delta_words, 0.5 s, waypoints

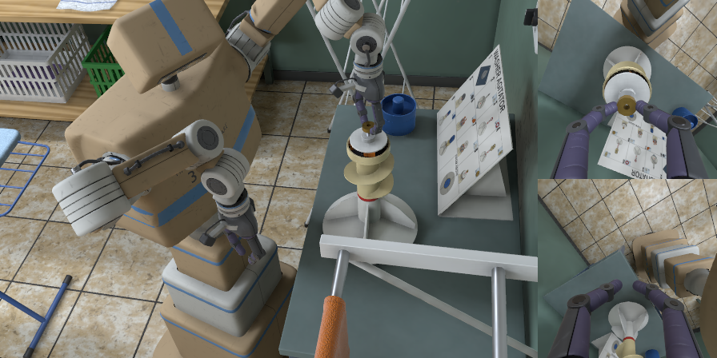R -169 979 733, 0 100 0, -70 0 71, 14, tips 0 -15 146, 0 15 147. L 107 936 1037, 0 100 0, -39 0 92, 23, tips 0 19 146, 0 -20 146. Base. Camera 1325, -9 72 69, 99 13 0

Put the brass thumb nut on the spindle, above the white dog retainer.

R right 0t500500500i500500500 L down 11 away 1 tipaway 0 close 15t500490496i500516494 B500500500
